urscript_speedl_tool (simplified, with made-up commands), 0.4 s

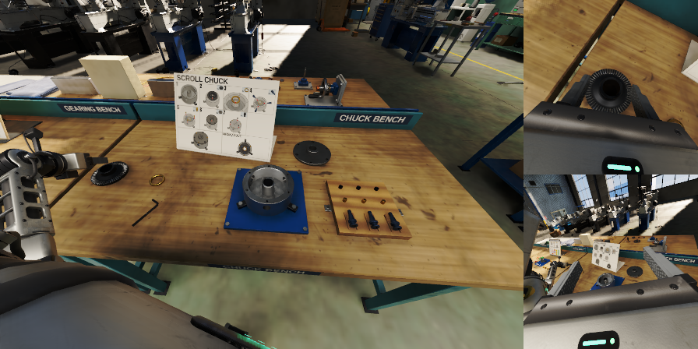R 357 -59 31, -47 7 88, 88 -1 47, 110. L -587 409 441, -14 64 75, 98 0 19, 72. Base. Head 19 47. Camera 494, 0 73 68, 100 0 0

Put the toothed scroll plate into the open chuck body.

right: speedl(in_tool([0.000, 0.000, 0.000, 0.00, 0.00, 0.00]), a=5)
right: rq_move(0)
left: speedl(in_tool([0.017, 0.017, 0.036, -0.04, 0.00, 0.03]), a=5)
left: rq_move(88)
set_base([0.000, 0.000, 0.000])
set_head([0.00, 0.00])
